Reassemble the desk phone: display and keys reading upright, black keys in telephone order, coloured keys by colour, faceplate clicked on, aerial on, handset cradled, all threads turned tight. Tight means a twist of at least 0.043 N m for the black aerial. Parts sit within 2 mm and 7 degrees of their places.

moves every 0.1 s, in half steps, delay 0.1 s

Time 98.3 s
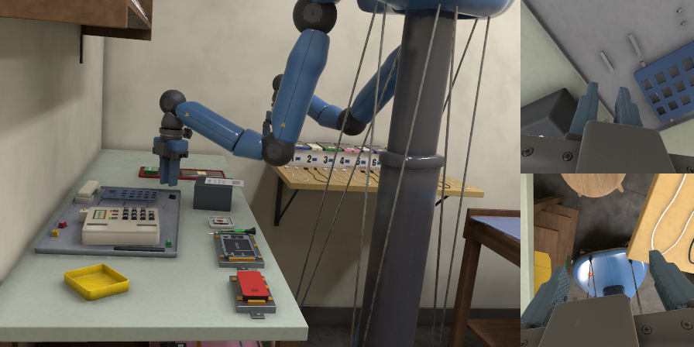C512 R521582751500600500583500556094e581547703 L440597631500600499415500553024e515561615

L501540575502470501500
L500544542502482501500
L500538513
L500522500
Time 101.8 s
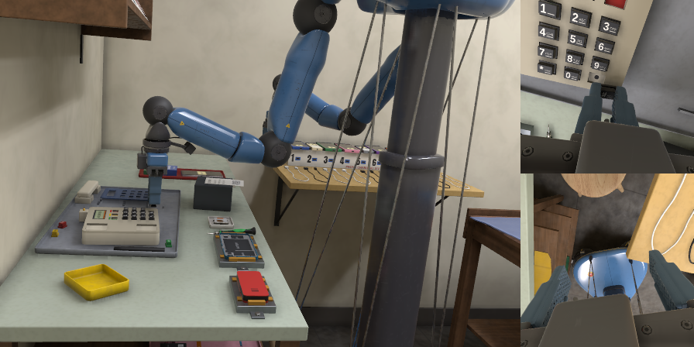C512 R521582751500600500583500556094e581547704 L438598583500600501474499597016e512560605

hold
L500500500
hold
hold
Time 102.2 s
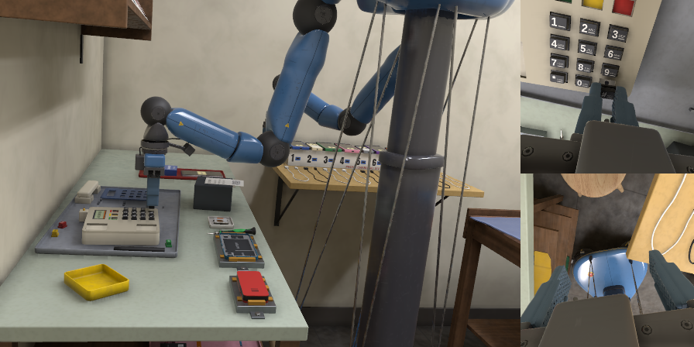C512 R521582751500600500583500556094e581547704 L438598580500600500479500598016e511560604

L501506498
L500514500
L500514500
L502508501
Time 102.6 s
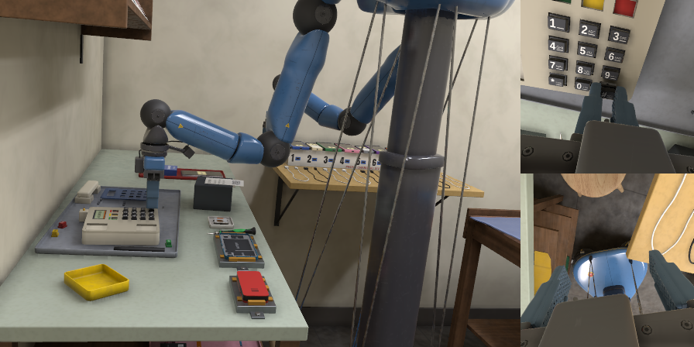C512 R521582751500600500583500556094e581547704 L438600580500600500478500598016e512560604

L502508501
L500508500
L500506500
hold
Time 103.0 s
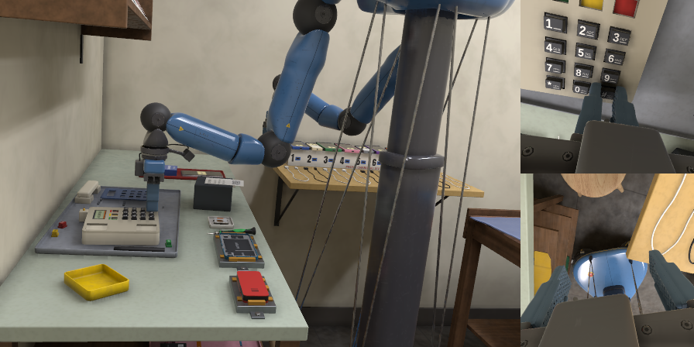C512 R521582751500600500583500556094e581547704 L438602580500600500478500598016e512561604

hold
L500500500500500500510
L500500500500500500505
hold
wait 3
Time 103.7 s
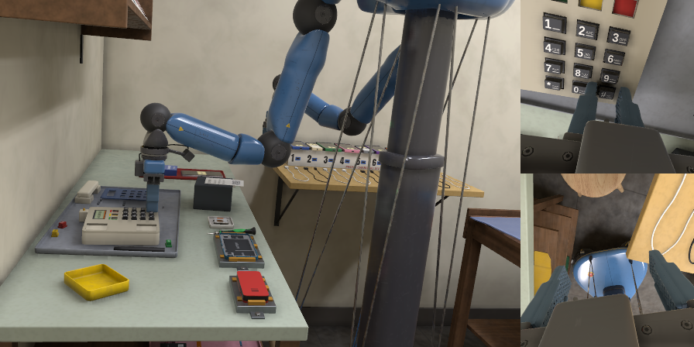C512 R521582751500600500583500556094e581547704 L438602580500600500479500598021e512561604

L501494498
L501480498
L509472482
L524474455
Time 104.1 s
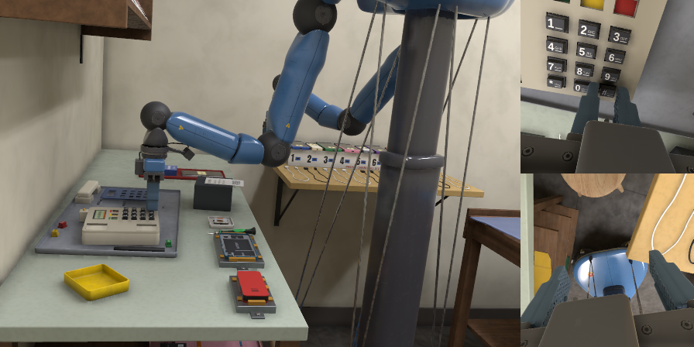C512 R521582751500600500583500556094e581547704 L438600580500600500478500598021e512560604

L536482427500498500500
L544492407500496500500
L548500399500494500503
L550504400500494500500
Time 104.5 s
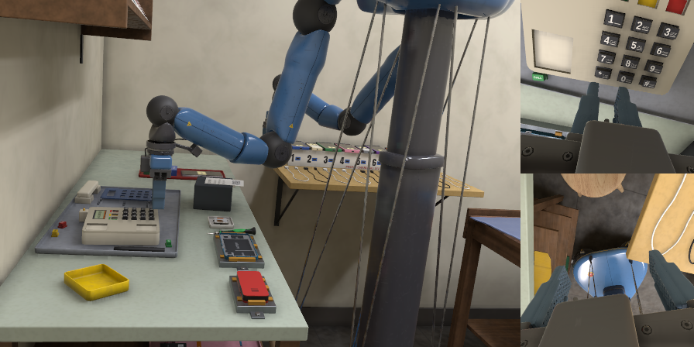C512 R521582751500600500583500556094e581547704 L444596568500600500477500597021e513560601

L542516414
L531536436498498499500
L517544461498498499500
L506538485
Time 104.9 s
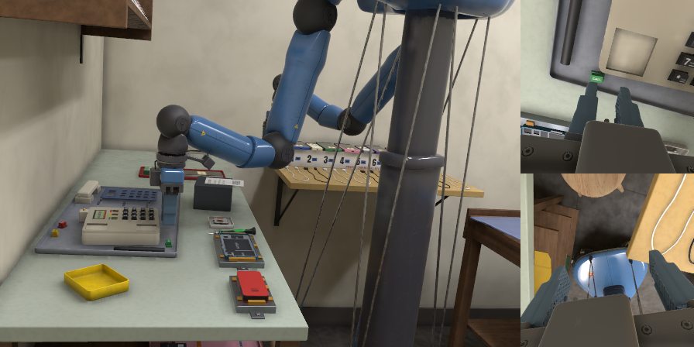C512 R521582751500600500583500556094e581547704 L454601546500600500474499597024e514560596

L501524496
L500510500
hold
hold
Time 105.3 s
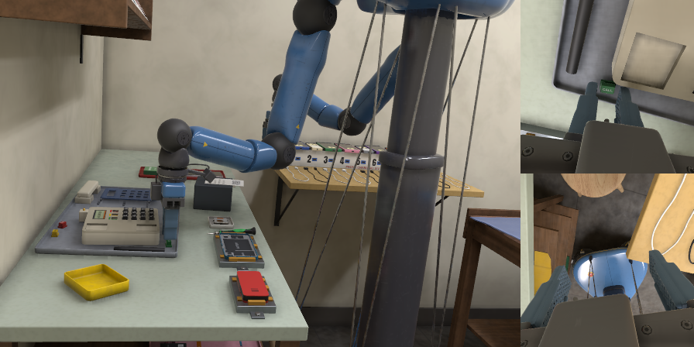C512 R521582751500600500583500556094e581547704 L455606544500600500473500596024e515560596

L500506500
L500512500
L499516502
L500516500500500500489
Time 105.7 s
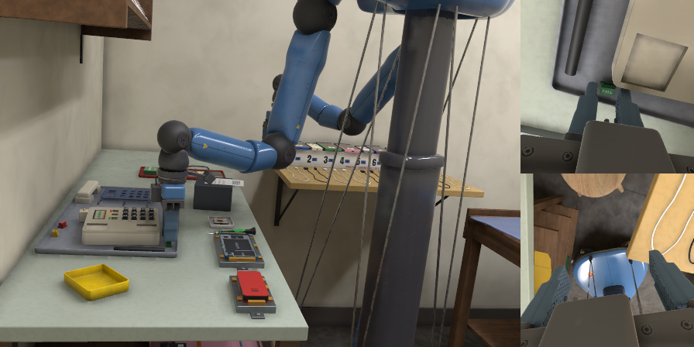C512 R521582751500600500583500556094e581547704 L455607544500600500473500596024e515560596

L500510500
hold
hold
L500496500
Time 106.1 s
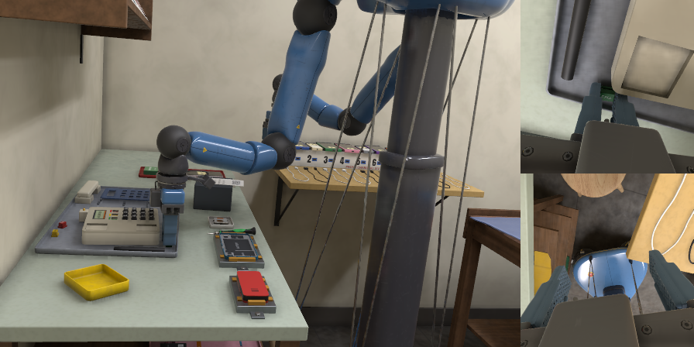C512 R521582751500600500583500556094e581547704 L455610544500600500473500596017e515560596

L500486500
L500470500500500500496
L498448501
L486434504
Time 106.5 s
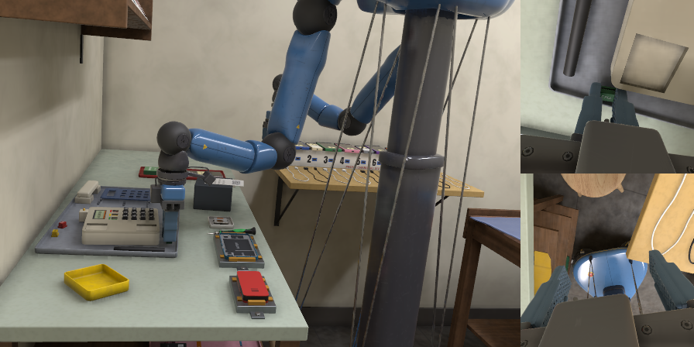C512 R521582751500600500583500556094e581547704 L455607544500600500473500596017e515560596

L453450520501502498500
L419476537501504498500
L399492546500504500500
L392498548501506502500
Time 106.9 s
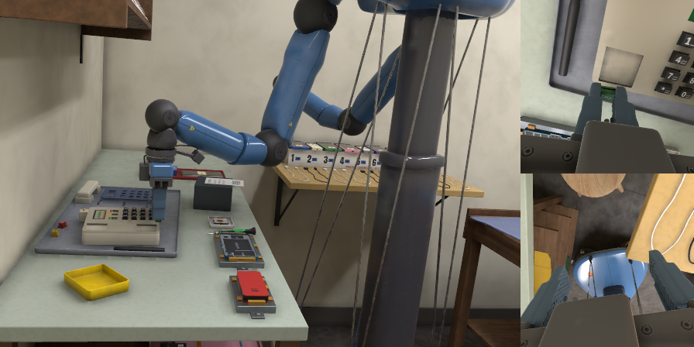C512 R521582751500600500583500556094e581547704 L445596549501600500475501597016e507558594

L402502544
L416504538500504500500
L445508526
L471512513
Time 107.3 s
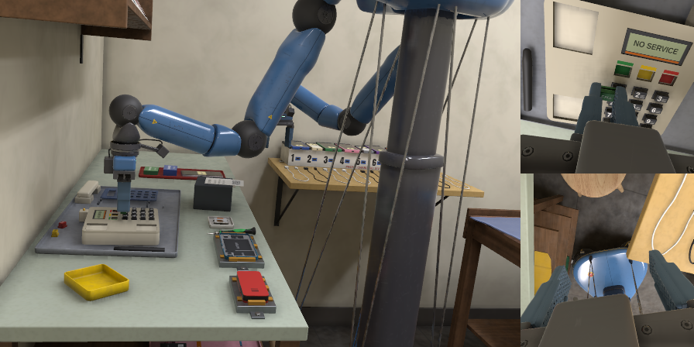C512 R521582751500600500583500556094e581547704 L423597559501600500478500598016e494553593

L490510505501500502500
hold
hold
hold
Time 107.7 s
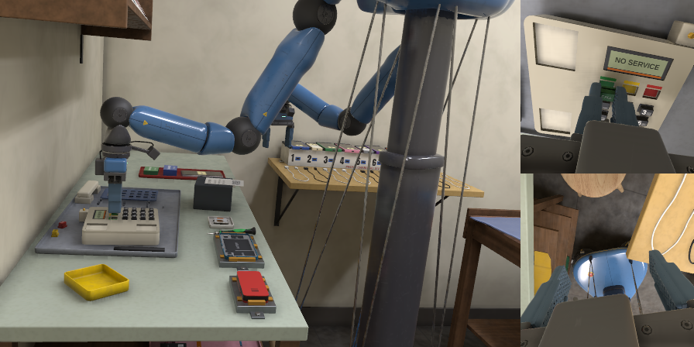C512 R521582751500600500583500556094e581547704 L419599561500600500479500598016e491552593

L501506498
L501514498
L500514500
L500510500
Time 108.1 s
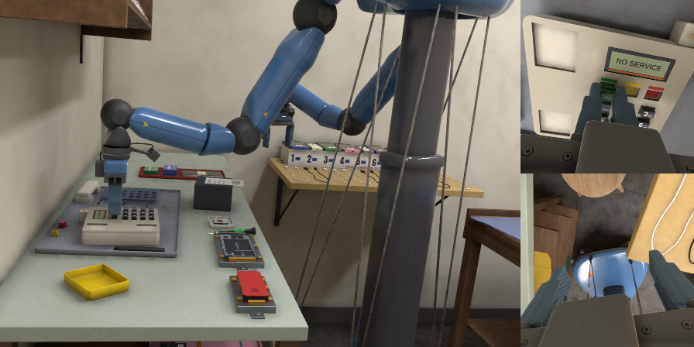C512 R521582751500600500583500556094e581547704 L419600561500600500479500598016e492552593

L500508500
L500508500
hold
hold
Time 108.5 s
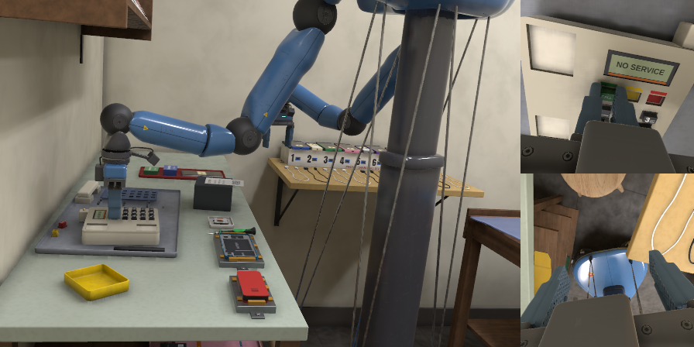C512 R521582751500600500583500556094e581547704 L419603561500600500479500598016e492552593

hold
L500500500500500500510
L500500500500500500505
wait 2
L499492498
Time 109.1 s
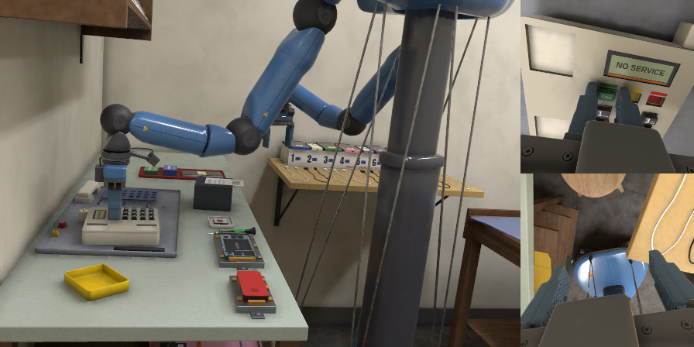C512 R521582751500600500583500556094e581547704 L419603561500600500479500598026e492552593

L495482496499500502500
L474478488498502506500
L443486473497502512500
L416494459497502518500
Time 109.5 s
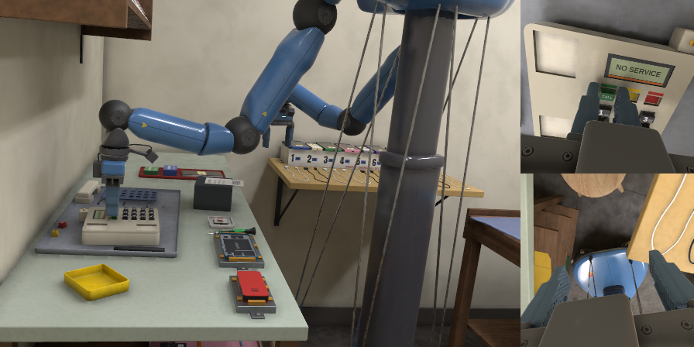C512 R521582751500600500583500556094e581547704 L418600560499600500479500598021e490551592

L399498452496502520500
L401504453496502520503
L414518458497502518500
L442526471496502513500
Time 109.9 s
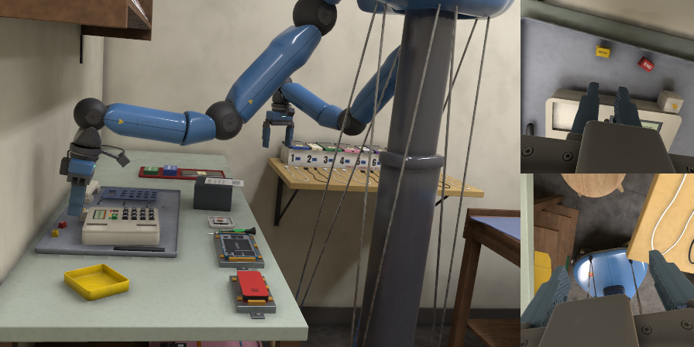C512 R521582751500600500583500556094e581547704 L396600550485599497481500598021e478541585

L475526486
L495522496499500504500
hold
hold
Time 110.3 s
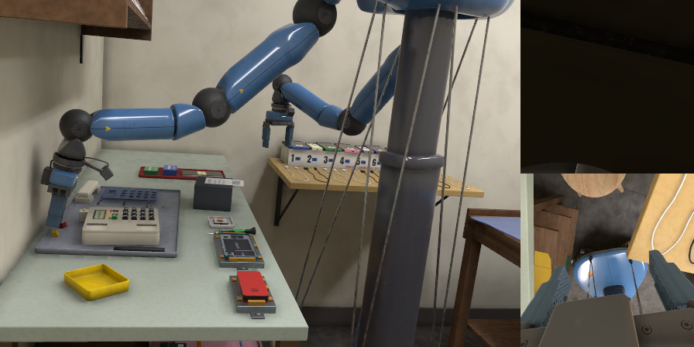C512 R521582751500600500583500556094e581547704 L388605546479598496482500598024e472534582

hold
hold
L500506500
L500514500
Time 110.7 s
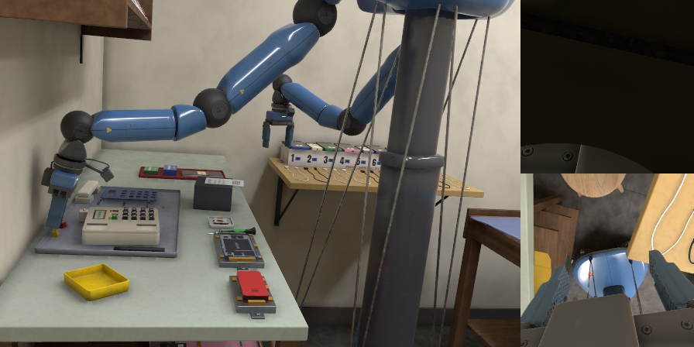C512 R521582751500600500583500556094e581547704 L388606546478598496482500598024e472534582

L498518499
L500518500500500500489
L500512500
hold
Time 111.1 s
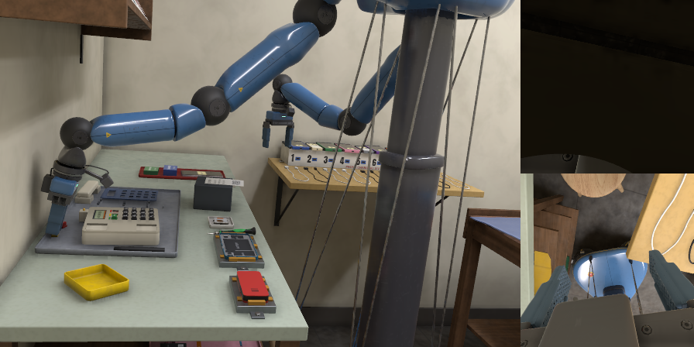C512 R521582751500600500583500556094e581547704 L388610546479598496482500598022e471533582

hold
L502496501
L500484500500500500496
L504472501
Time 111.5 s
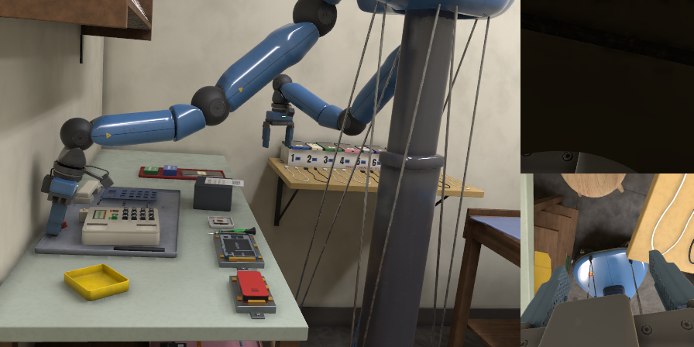C512 R521582751500600500583500556094e581547704 L388610546479598496482500598017e471533582

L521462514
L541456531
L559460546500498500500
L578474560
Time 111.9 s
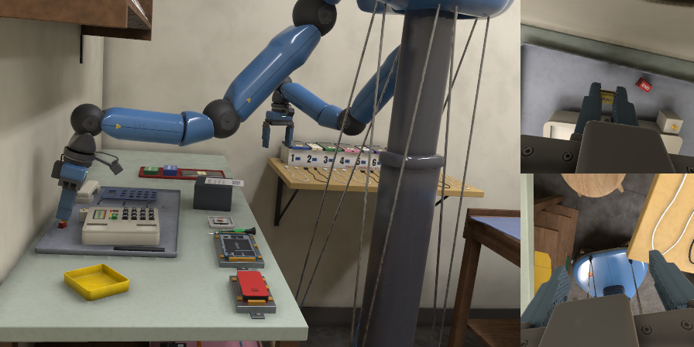C512 R521582751500600500583500556094e581547704 L394600551478597496482500598017e478541586

L587484565501498498500
L585490564501496498500
L570498554
L544508534
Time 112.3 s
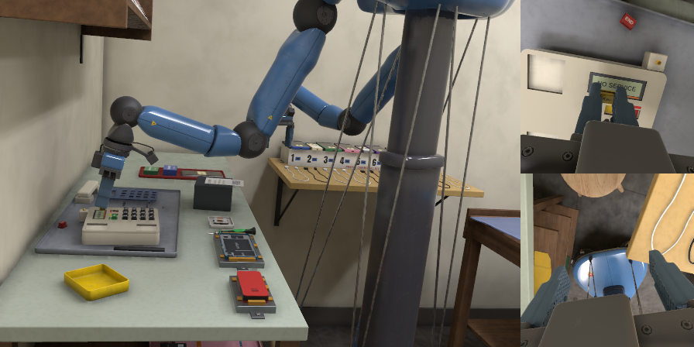C512 R521582751500600500583500556094e581547704 L413597564478597495479500598016e496554596

L520512516
L507508506
hold
hold
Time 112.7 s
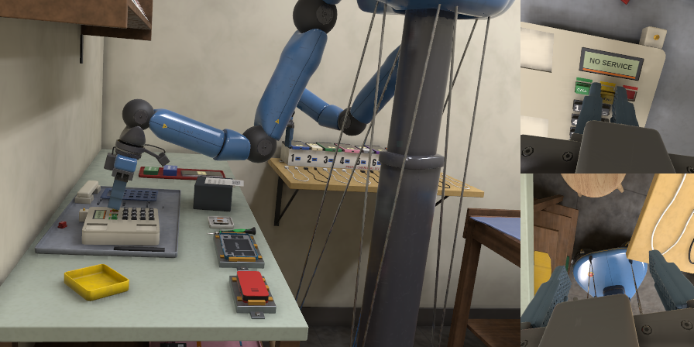C512 R521582751500600500583500556094e581547704 L417598568479598495479500598016e502557599

hold
L502506501
L500514500
L500514500
L500510500
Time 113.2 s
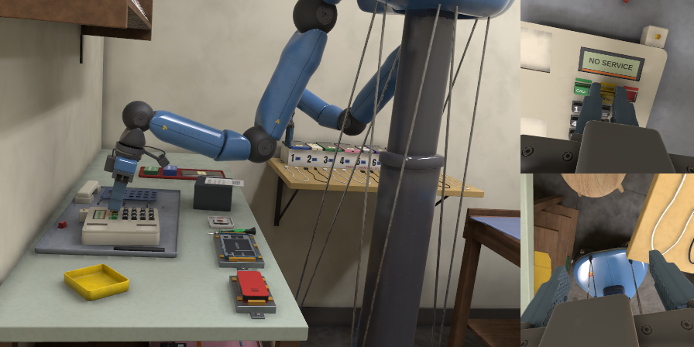C512 R521582751500600500583500556094e581547704 L417600568479598495479500598016e502557599

L500508500
L500508500
hold
hold
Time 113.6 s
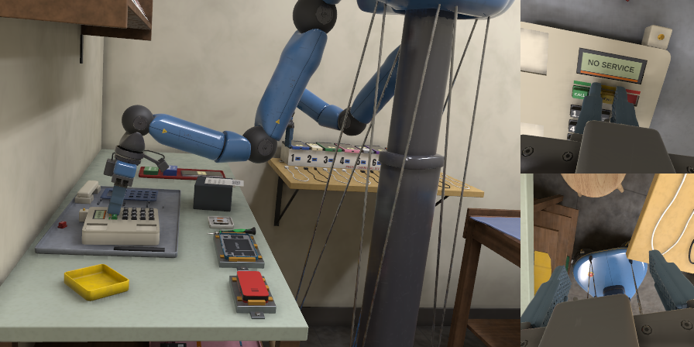C512 R521582751500600500583500556094e581547704 L417602568479598495479500598016e503557599

hold
L501500498500500500510
L501500498500500500505
hold
hold
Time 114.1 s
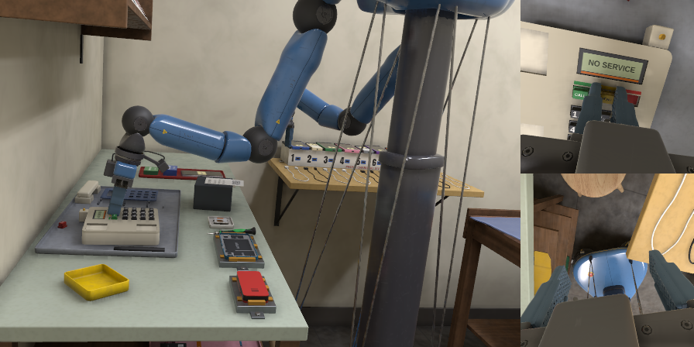C512 R521582751500600500583500556094e581547704 L417602568479598495479500598016e503557599

hold
hold
L500492500
L498480501
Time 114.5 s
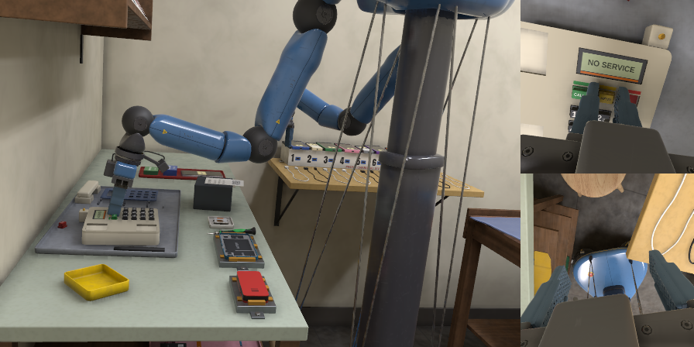C512 R521582751500600500583500556094e581547704 L417602568479598495479500598021e503557599

L476474497500510500500
L443474488500526500500
L416482482500536500503
L400494477500542500500
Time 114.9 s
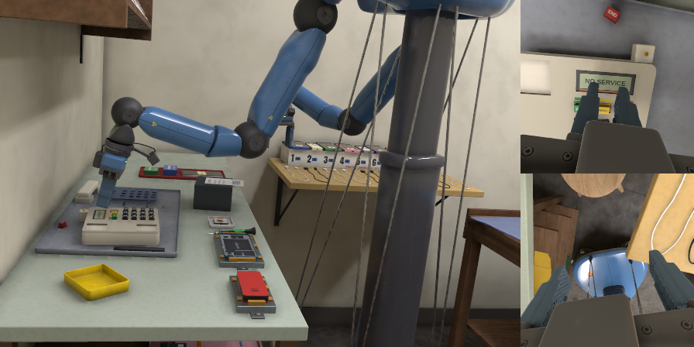C512 R521582751500600500583500556094e581547704 L408597566478598498492500600021e496555597

L404512480500542500500
L422530483500534500500
L449536489499524502500
L478532496
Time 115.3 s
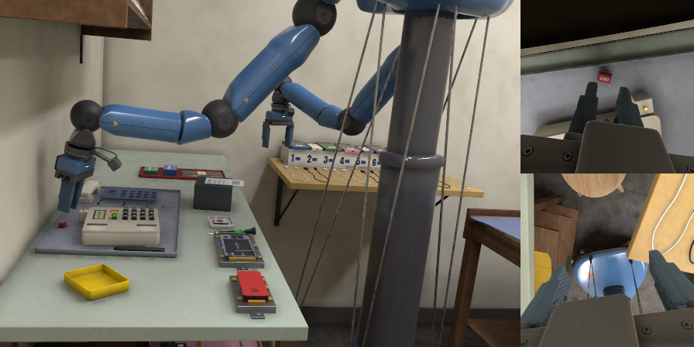C512 R521582751500600500583500556094e581547704 L389602562480598505520500598024e477541589

L498522499
L502510501
hold
hold
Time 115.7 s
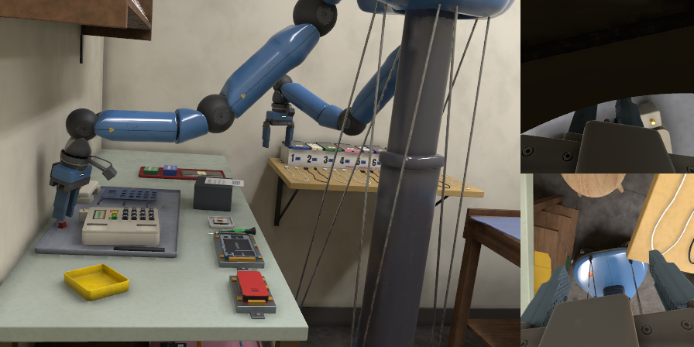C512 R521582751500600500583500556094e581547704 L388606562479598505523500597024e474538588

L500506500
L500514500
L500518500
L500518500500500500489
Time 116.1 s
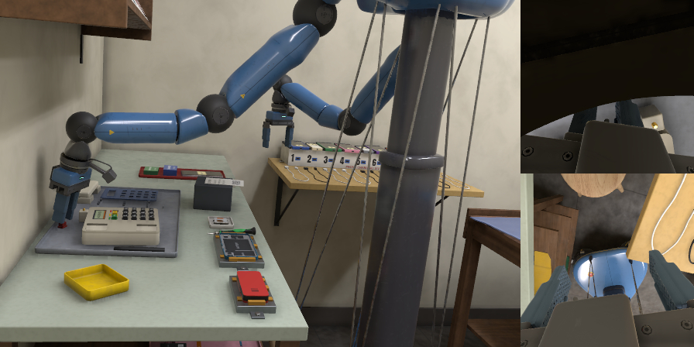C512 R521582751500600500583500556094e581547704 L387608562479598505523500597024e474538588

hold
L502502501
hold
hold
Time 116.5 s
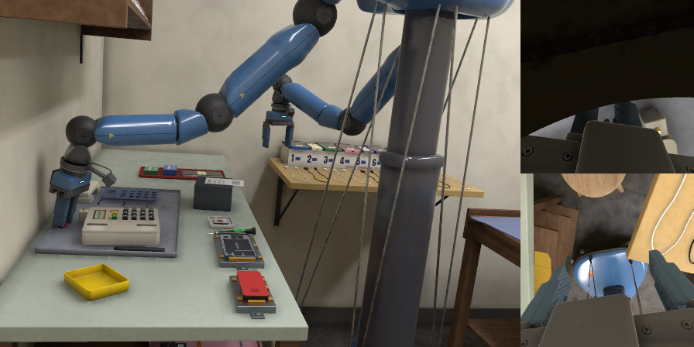C512 R521582751500600500583500556094e581547704 L387610562479598505523500597022e473538588

L501500498
L501498498
L500488500500500500496
L501472502
L518452509500492500500
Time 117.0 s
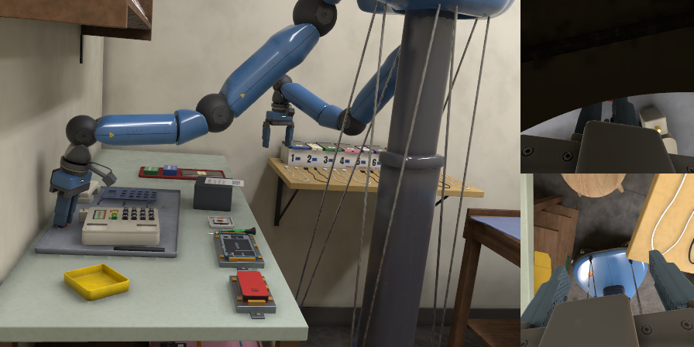C512 R521582751500600500583500556094e581547704 L387609562479598505523500597017e473538588

L541442518500482500500
L568460532500470500500
L588482542502460499500
L592496543502460499500
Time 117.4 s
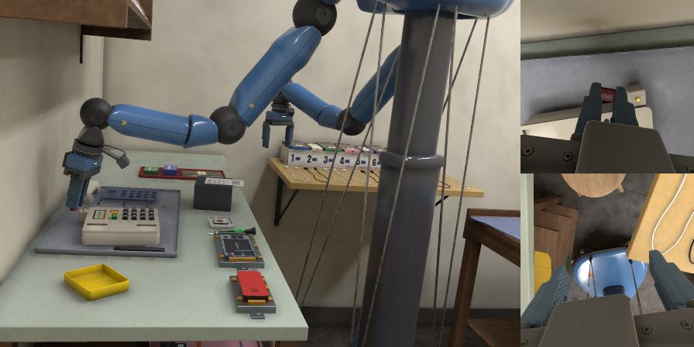C512 R521582751500600500583500556094e581547704 L393599565478597502513501599016e484547593

L583500539501464498500
L561504528501472498500
L537506517501484498500
L516504509500492500500
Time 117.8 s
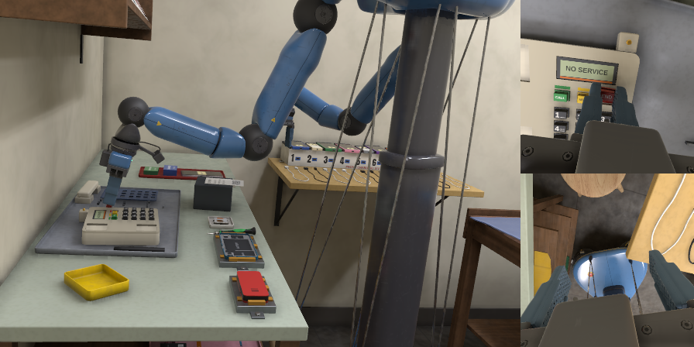C512 R521582751500600500583500556094e581547704 L414598574478598496483500598016e501557601

hold
hold
hold
L502506499
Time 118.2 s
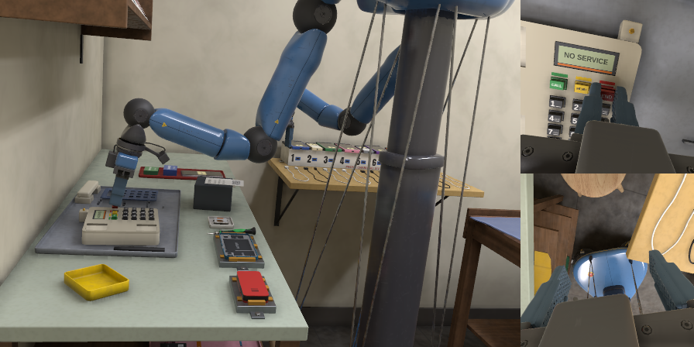C512 R521582751500600500583500556094e581547704 L415598575478598495479500598016e503558602

L502514499
L501514498
L500510500
L500508500
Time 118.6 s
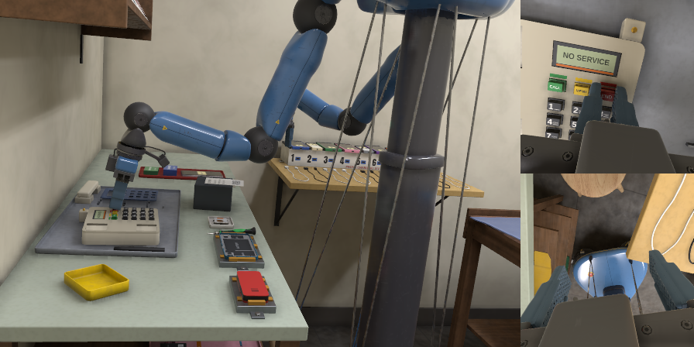C512 R521582751500600500583500556094e581547704 L416601575478598495479500598016e503558602

L500508500
L500510500
hold
hold
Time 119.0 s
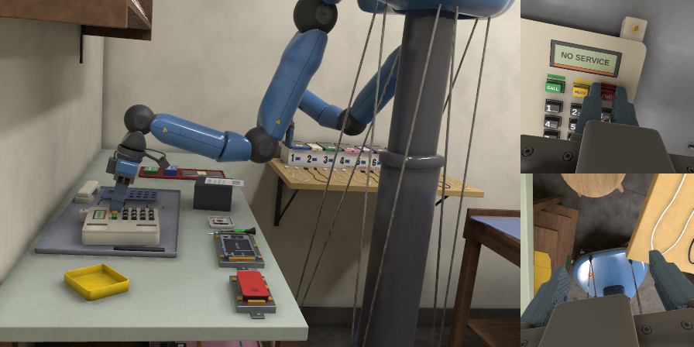C512 R521582751500600500583500556094e581547704 L416602575478598495479500598016e504558602

hold
L500500500500500500510
L500500500500500500505
hold
hold
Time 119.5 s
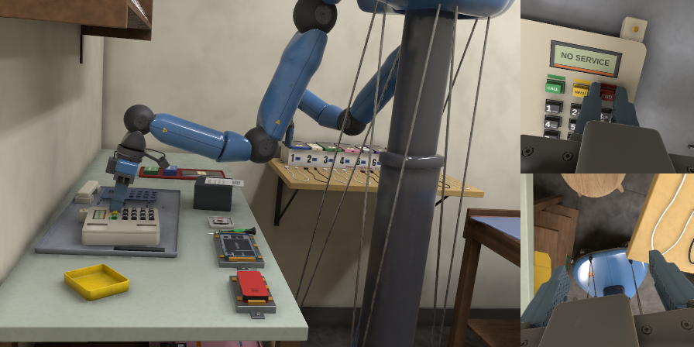C512 R521582751500600500583500556094e581547704 L416602575478598495479500598024e503558602

L501500498
hold
L500498500
L499486502
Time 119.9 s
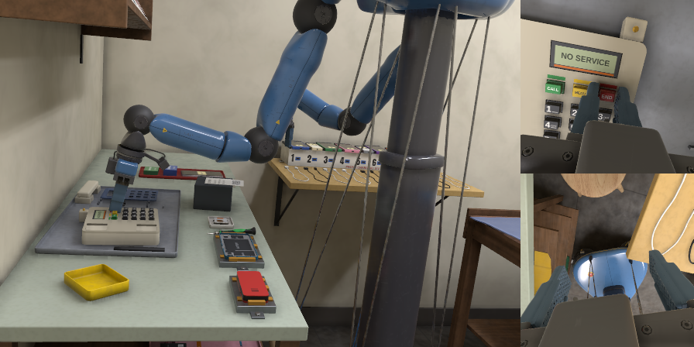C512 R521582751500600500583500556094e581547704 L416602575478598495479500598021e504558602

L498472508501504498500
L489474532501522496500
L478482560502544494500
L468494589500562492500
